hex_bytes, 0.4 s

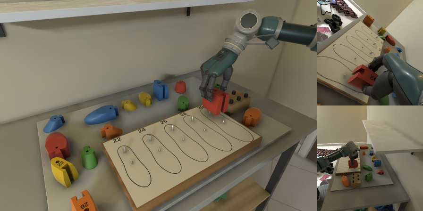R 175 305 539, -1 100 -1, -85 -1 -52, 36, tips 15 20 124, 23 71 125, 7 71 125, -10 43 56, -22 42 51. Base. Camera 1226, -1 54 84, 100 1 0

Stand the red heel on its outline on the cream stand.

81180282B8057EA7FAC73800800800800800800800800800800800800800800800800800800
